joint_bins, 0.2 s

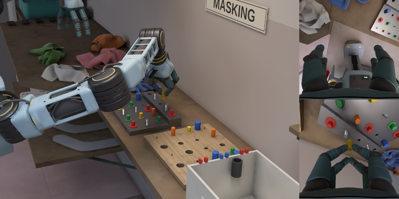R joints 118 45 -105 79 -79 74 106, 622 -249 107, 41 13 -90, -29 96 0, 6, tips 18 -9 131, 19 13 131, -19 5 130, -19 -6 130. L joints 148 5 -134 51 -27 107 -59, 486 103 271, 0 0 -100, 0 -100 0, 112, tips 19 66 131, 19 -66 131, -19 -66 131, -19 66 131. Torso joints 472. Base. Camera -342 -1242 667, 61 68 -40, 75 -67 0

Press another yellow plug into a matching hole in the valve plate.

121 114 126 120 125 122 138 0 128 128 128 128 128 128 128 128 128 128 128 128 128 128 128 128 128 128 128 255 128 128 128 128 128 128 128 128 128 128 128 128 128 128 128 128
